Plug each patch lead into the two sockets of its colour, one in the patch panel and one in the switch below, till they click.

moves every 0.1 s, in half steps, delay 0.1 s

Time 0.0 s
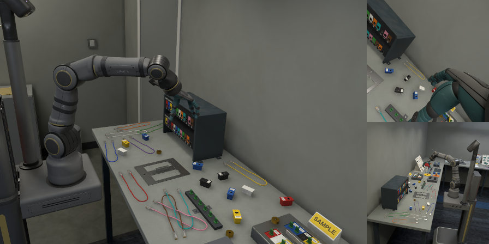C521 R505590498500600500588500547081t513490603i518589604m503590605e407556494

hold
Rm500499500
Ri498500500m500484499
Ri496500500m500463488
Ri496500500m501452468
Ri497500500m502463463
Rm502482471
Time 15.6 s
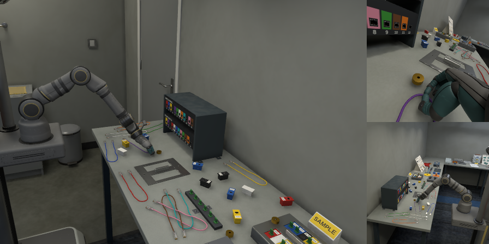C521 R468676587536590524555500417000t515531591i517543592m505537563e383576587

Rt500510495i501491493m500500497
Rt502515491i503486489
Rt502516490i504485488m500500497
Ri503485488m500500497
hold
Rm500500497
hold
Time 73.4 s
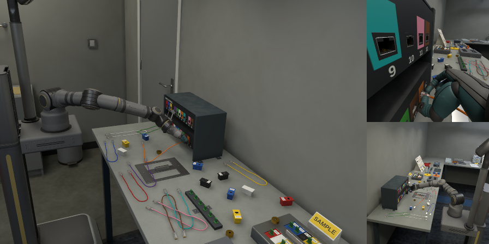C521 R512655584564573524540495409002t515528591i515547592m506538553e401600570

hold
hold
R504506501
R498504499
R497504498
R497504498
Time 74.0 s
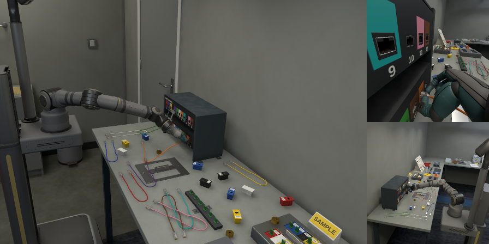C521 R512655584564573525540495409002t515528591i516547592m506538553e400600569

hold
Ri505479484
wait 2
R501504498t503521486i505480485
R503504499t502516491i503485490
Rt501506497i501494497
Rt500499500i500501500
hold
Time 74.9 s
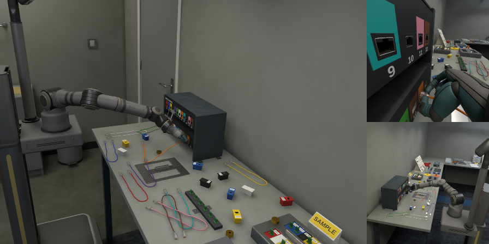C521 R512655584564573525540495409002t515528591i516547592m506538553e400600569

Rt500498500i500503500
Rt500497500i500503500
Rt499495500i499507500m500500501
Ri499505500m500499505
Rt499499500m500498506
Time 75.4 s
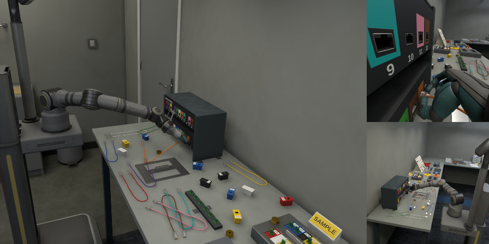C521 R513656584564573525540496409010t514523591i515554592m506538554e400600570

Rt500502500m500499506
Rm500500505
Rm500500504
Rm499501504
hold
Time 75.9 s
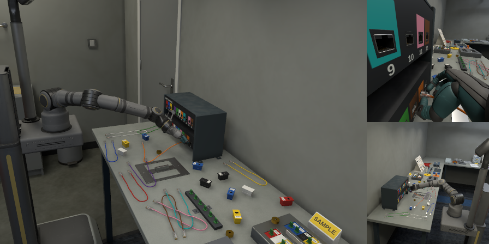C521 R512655584564573525540496409008t514524591i515555592m506536561e400600570

Rm499501503
Rm500501503
hold
R497494498
R489482495
R475466490t500497499i500502499e480462479
R459450486m500500499
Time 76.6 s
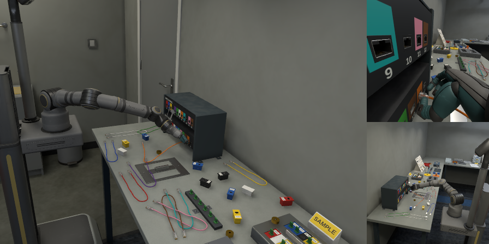C521 R511653583564573525540496409009t514524591i515555592m505537564e399598568

R439436490
R421424499t500499500
R408412521
R401402546
R400396567
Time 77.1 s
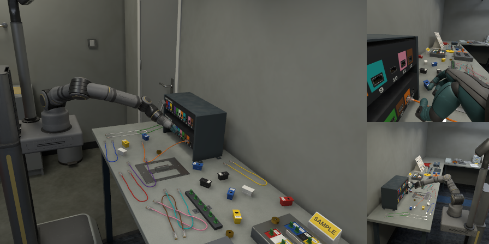C521 R496638585564573525540495409012t514522590i515557591m505537563e388582561

R400392579
R406396581
R414404576
R430420563
R447440549
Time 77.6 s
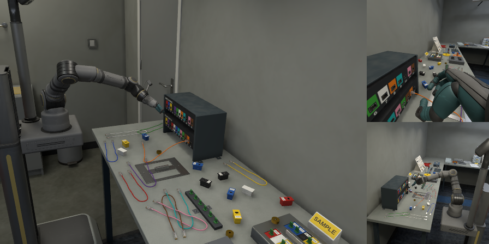C521 R477618599564573524540495408012t514522590i515557591m505537563e376566564

R466460532
hold
hold
hold
hold
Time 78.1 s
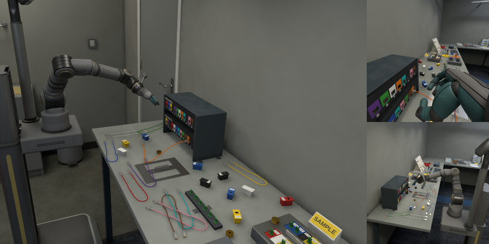C521 R473613603564573525540495409012t514522590i515557591m505537563e373563565

hold
R500496500
R500486500499500497500
R499472497499500494500
R497454493500500490500
R494436491500502486500
R490420490498502482500
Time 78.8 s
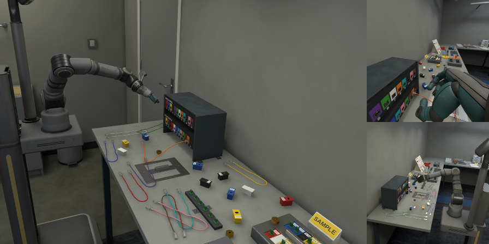C521 R473608603566571524540494409012t514522590i515557591m505537563e370561565

R485404490496502478500
R480392491494502477500
R472382495491502474500
R466376501488502472500
R459374511484500470500e435470521
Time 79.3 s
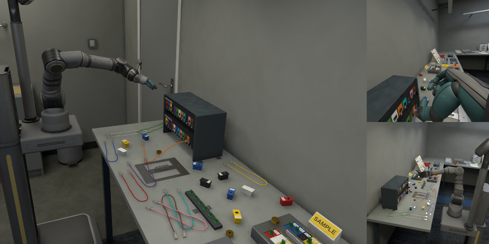C521 R469587601577560521537485408012t514522590i515557591m505537563e359556566

R453376519482500470500e431466533
R447384531476500471500e431466545
R446396543472500474500e434468554
R445414555469500478500e440470563
R450436565466502482500e447472573
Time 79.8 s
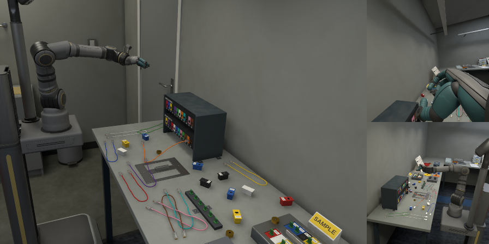C521 R459562606588546513532464412012t514522590i515557591m505537563e346550574

R456462574466502486500e459474581
R467490579464504492500e472478587
R479520580465504498500e488484589
R492550579467504506500e505488588
R503576573469504513500e520494584
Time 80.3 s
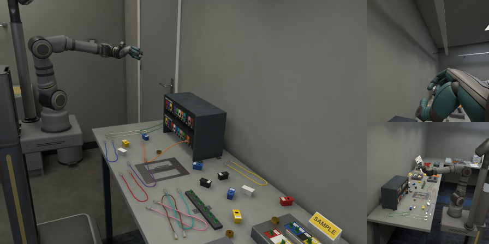C521 R451557620591542500527442423012t514522590i515557591m505537563e340545591

R510600563474504521500e534498577
R515622552477504526500e548502564
R516636540483504532500e558506550
R514642529488504535500e567510536
R509644518496504538500e571512520
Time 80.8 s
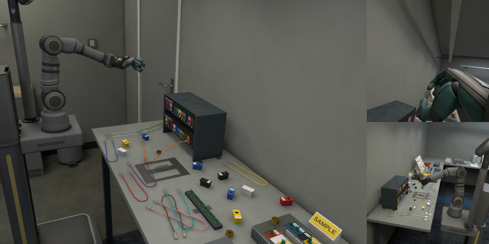C521 R453579632583554489535434433012t514522590i515557591m505537563e350546604

R503638509503504538500e574514502
R497628505510506538500e572516487
R492610502516506537500e567516473
R488592499522506535500e562518460
R485570497527506531500e552518449
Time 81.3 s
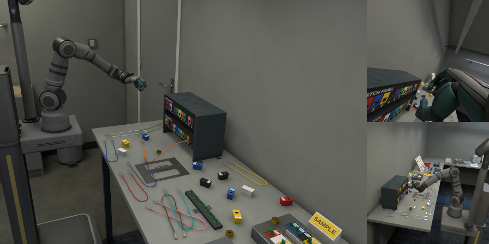C521 R452607634566574489548447430012t514522590i515557591m505537563e364549602

R483550496530506528500e544518440
R483528493531508522500e532518435
R486510493534508518500e525516432
R487494491534508514500e515516428
R488478489532508510500e507516430
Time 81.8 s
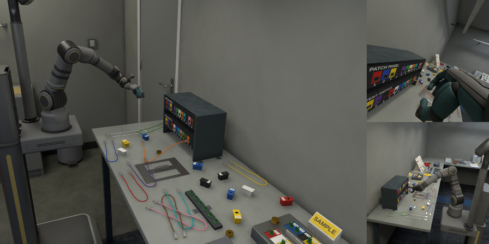C521 R448615633552585503551472419012t514522590i515557591m505537563e371552589

R490468486530508506500e500516432
R491462484529506503500e494514438
R494460484526506501500e490512444
R495460482523506499500e488512450
R495462482520506499500
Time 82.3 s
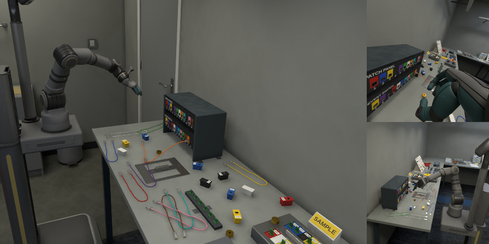C521 R446609631549585518548491412012t514522590i515557591m505537563e370555577

R497466483516504499500
R496472488511504498500
R498480492508502498500
R499488494
hold
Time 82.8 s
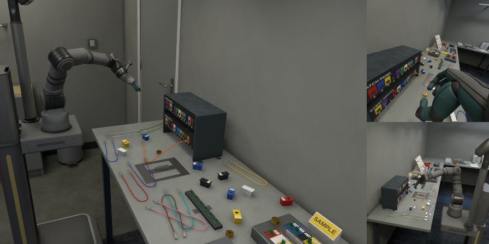C521 R445603628551582525545499411012t514522590i515557591m505537563e368557571

hold
hold
hold
B500496500
B500487500
B500477501
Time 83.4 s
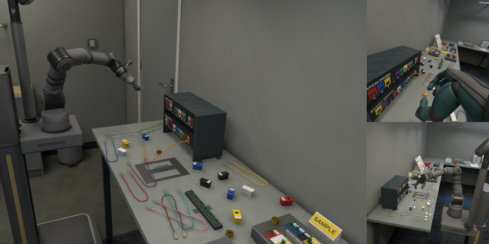C521 R445602628551582526545500411012t514522590i515557591m505537563e369557569

B500467501
B500458501
B500449501
B500443501
B501437501
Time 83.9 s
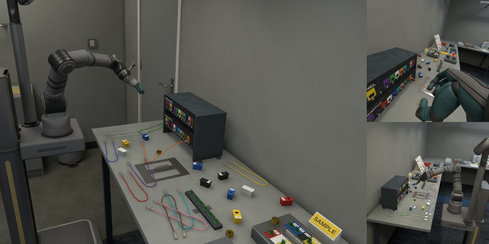C521 R454602609551582526545500411012t514522590i515557591m505537563e379557549

B501433501
R503500499 B501430502
B500429502
B500430502
B500431501
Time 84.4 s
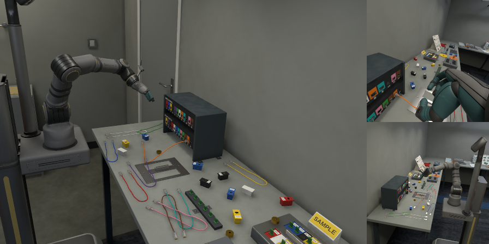C521 R471602578551582526546500411012t514522590i515557591m505537563e396557517

B501434501
B501439501
B500446501
B500453501
B500461501
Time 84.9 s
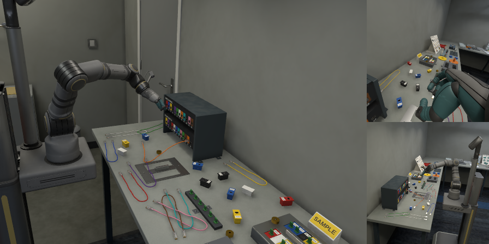C521 R486603549551582526546500411012t514522590i515557591m505537563e410557490

B500470501
B500479501
B500490500
hold
hold
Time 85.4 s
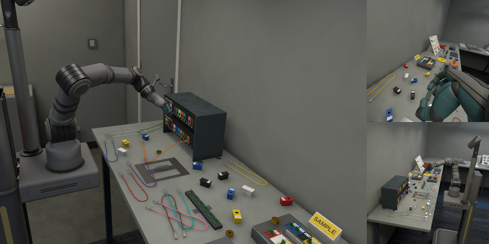C521 R491602539550582527546500411012t514522590i515557591m505537563e415557481

hold
hold
R500516476500516500500
R500534451499532497500
R498556421498552496500
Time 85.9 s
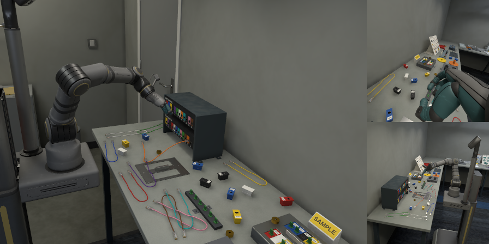C521 R490604538552582525543500410012t514522590i515557591m505537563e414556482

R499572402496564495500
R499582385496576495500
R498590375497582493500
R498592368496586492500e549520517
R500594366496588492500e565538501
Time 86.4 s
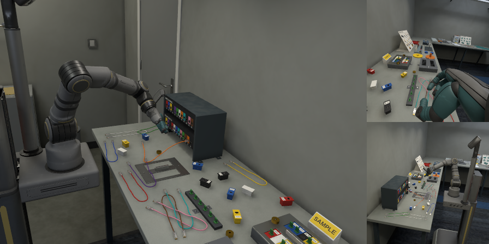C521 R490619516560580496496498400012t514522590i515557591m505537563e417556487

R500594369495586494500e573552489
R502592373496584495500e573562482
R502592373495584494500e570570475
R502594370495586494500e566580470
R501598367495588494500e561578479
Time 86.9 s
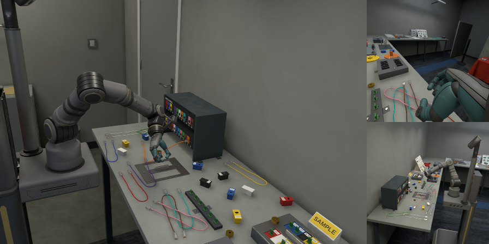C521 R490638488550577460440497420012t514522590i515557591m505537563e432568483

R502596366496586492500e556582482
R503588376497580493500
R503576390497570493500
R503558415498554496500
R503542439498538496500
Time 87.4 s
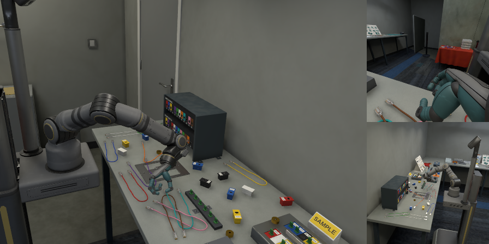C521 R490656462523574437406499465012t514522590i515557591m505537563e441584480

R501524467498522499500
hold
R499504494
hold
hold
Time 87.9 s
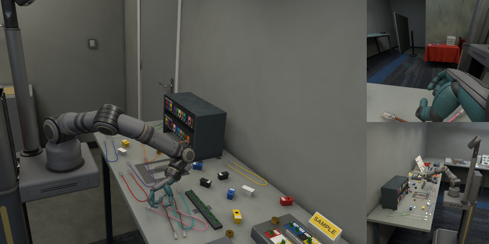C521 R490660456515573434403500478012t514522590i515557591m505537563e443589479

hold
R507502490t499494500i499506500
R513508477500498500500t499489501i499511500
R519514465500496500500t498485505i498516505
R522516457498494499500t499484510i499518512
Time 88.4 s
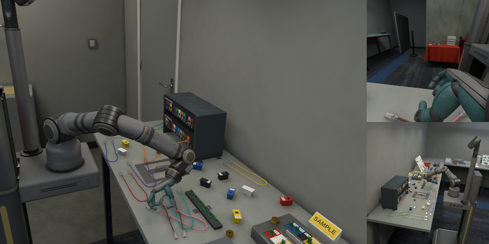C521 R492661453515573434403500477027t513513592i513567593m505537563e443590479

R523518455500494500500t500486512i500512512
R522518457499494497500t500491508i500505507
R517518468i500502502
R510518478500496500500t500498501
R504518491
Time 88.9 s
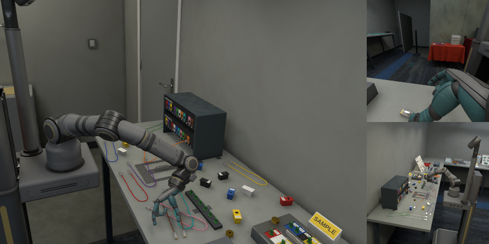C521 R496665445518573434404500474047t513499603i513580604m505537563e444595478

R502518497500498500500
R502518501
R500522500
R500526500
R502530501
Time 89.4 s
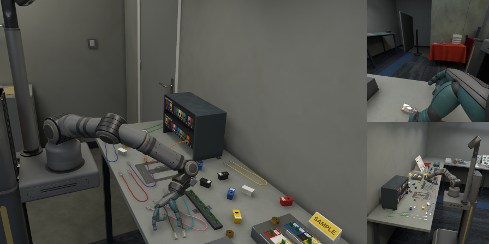C521 R496669445519573435404500473048t513498604i513581604m505537563e445597478

R512526503
R523520509
R538510512
R547504516
R551500518
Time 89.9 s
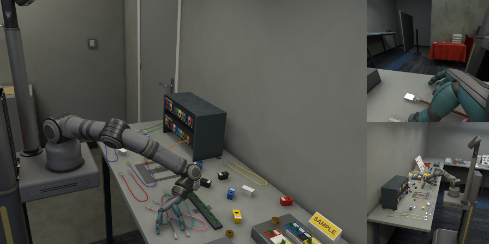C521 R501673446518573434404500473048t514498604i513581604m505537563e448604482

R549496517t499501498i500497497
R529482510t499506494i500491490
R508466503t499512487i500488487
R489458498t500511488i500489490
R482460495t500510492i501490496
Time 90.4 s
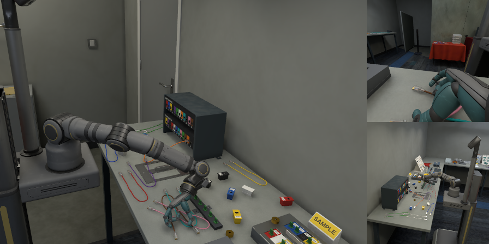C521 R506669448519573435404500473031t513509593i513568592m505537563e450606486

R485472494t500509497i501490499
Rt501511499i501495500
Rt501507500i501495500
Rt501500500i500496500
Rt500498500
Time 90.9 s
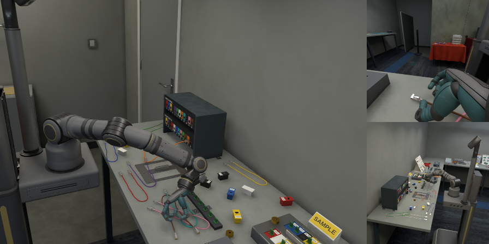C521 R504666447519573435404500473015t514520591i514559592m505537563e449602484

Rt500499500i500498500
Rt500503500
R490496508t500502499i500497499
R471488521t501508497i502491496m500500497
R450478534t500501500i500499500m500499500
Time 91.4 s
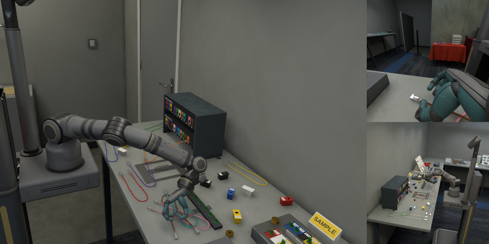C521 R503665448519573434404500473012t514521590i515554591m505537562e448600483

R436472544t500501501i499503501e469432471
R435472542i499505502m500500501e469438474
R446476536
R463484526
hold
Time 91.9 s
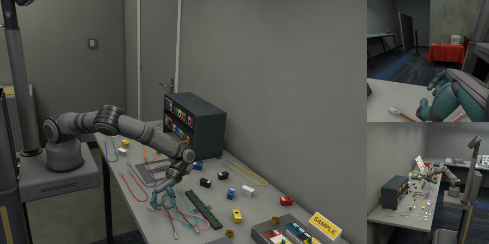C521 R491660456519573434404501473012t514522591i514556591m505537562e442588479

R491496506
hold
hold
hold
R515510486500504500500
R530522470500506500500
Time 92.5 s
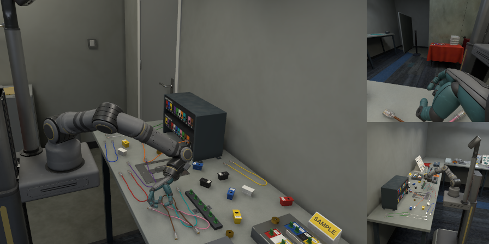C521 R490660456519573434404500473012t514522591i514556591m505537562e442588479

R550538452500510500500
R562548441500512500500
R560552441500510500500
R547550450500508500500
R530546463
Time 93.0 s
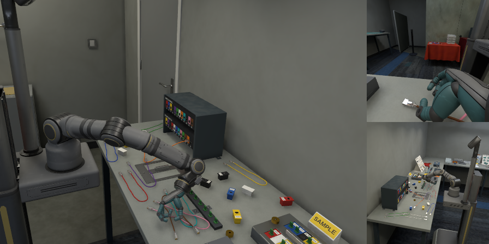C521 R501669446513574434402500481012t514522591i514556591m505537562e449605483

R515542474
R509534484
R504526491
hold
hold
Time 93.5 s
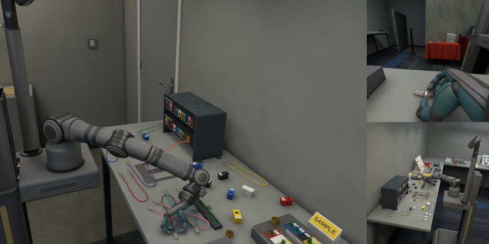C521 R503675442513573433402500481011t514523590i514556591m505537562e450615487

Rt500499500
Rt500503500i500498500
Rt500505500i500495500
hold
hold
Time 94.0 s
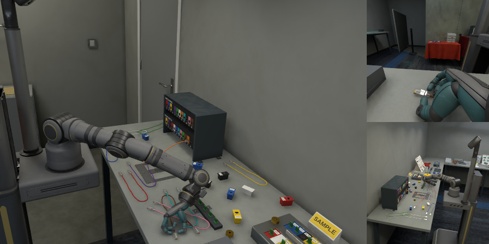C521 R503676442513573433402500481006t515526590i515553591m505537562e450615487

Ri501496500
Ri500496500
Rt499501500i500496500
Rt500502500i500500501
Rt500501499i500498499
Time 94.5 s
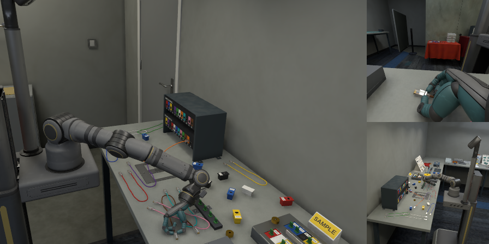C521 R503676442513573433402500481003t515528590i515549591m505537562e450615487

Rt500507496i501492496m500500499
Rt501513493i503487493m500500497
Rt501515492i503486492
Ri503486492m500500497
Rm500500497
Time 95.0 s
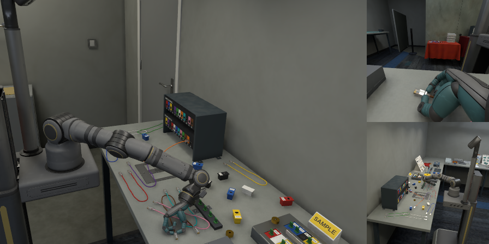C521 R503676442513573433402500481001t515529590i515548591m505537559e450615487

hold
Rm500500497
hold
hold
Rm500500498
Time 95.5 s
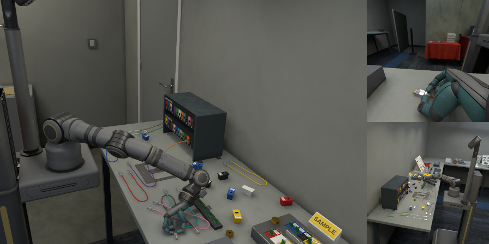C521 R503676442513573433402500481001t515529590i515548591m505537555e450615487

hold
R499492502496500499500
R499476502491500499500m500501499
R495454511482502498500m500501499
R487434525473504496500t501510494i502490494
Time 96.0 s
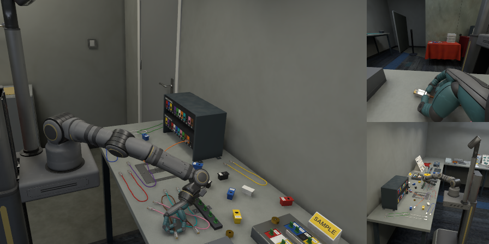C521 R503673442513570430402500481002t515529590i515548591m505537553e450612486

R477422547463508494500t500507497i501493497
R468416565454510493500
R460414579448512491500t501509496i502491496e504430544
R457412584444512490500t501510495i502490494e507432568
R455408583444506490500t501512494i502488493e502426582
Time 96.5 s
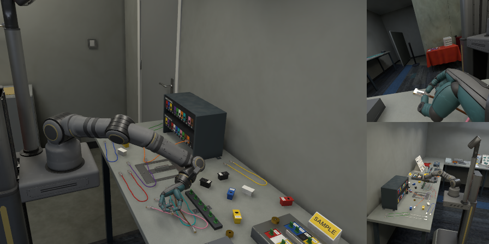C521 R497656454512545412401500487002t515528590i516548592m505538553e450598491

R456404579446500490500t501514492i502487491e493420588
R456400572449492489500t501515491i503486490e482414594
R458396565452484489500e471412599
R464396567456480489500e463420600
R476398571461478490500e457434601
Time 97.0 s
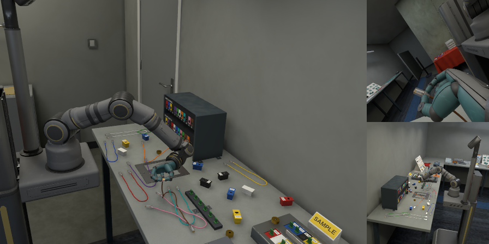C521 R489635469521511403402503479002t515528590i515548592m505538553e447581510

R492402582465478491500e456452603
R507404592470476491500e456466603
R515408598474476492500e452476598
R518408595477474491500e449480591
R515404581483468493500e434468578
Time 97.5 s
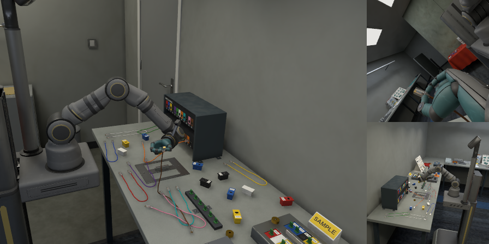C521 R490615487537489408407502463002t515528590i515548592m505538553e437573530

R509394564488458497500e417442550
R500382546494448501500e400414511
R494374530499440504500
R491370520503436507500
R491370516504434508500
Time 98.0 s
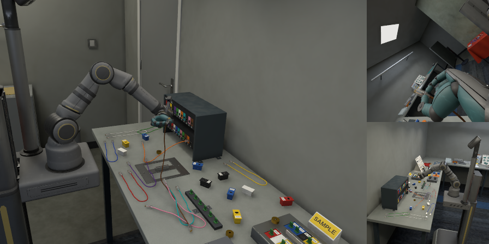C521 R491591497567485427426501432002t515528590i515548592m505538553e417557532

R491368516506432509500
R491368516506432509500
R493368514505432506500
R494372513505434506500
R495390511504444505500
